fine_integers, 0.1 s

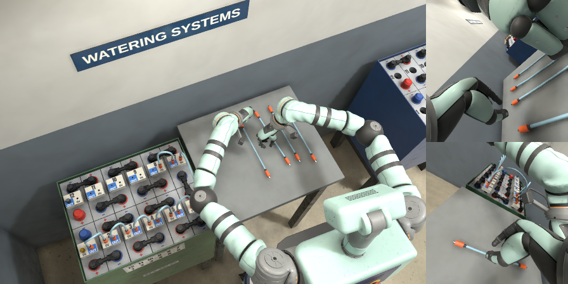R 516 24 980, -21 -16 -96, 25 95 -21, 5, tips 13 27 104, 13 52 105, 5 36 62. L 657 48 967, 22 -20 -96, -40 87 -27, 5, tips 13 -26 104, 13 -52 105, 6 -37 62. Base. Camera -41 485 2394, 41 -17 -90, -35 -94 2
51626,2353,97953,-3999,-29094,2777,508,1285,2667,10430,1335,5223,10547,478,3646,6217,65686,4787,96653,-6572,28764,-3680,518,1285,-2633,10438,1312,-5161,10534,568,-3661,6247,0,0,0

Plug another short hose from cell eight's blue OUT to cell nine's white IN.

50824,2953,95856,-2513,-28169,2086,498,1247,2614,10451,1297,5234,10557,470,3651,6233,65420,4569,95019,-4772,28359,-2599,502,1288,-2695,10421,1324,-5221,10458,567,-3658,6180,-5,6,-1
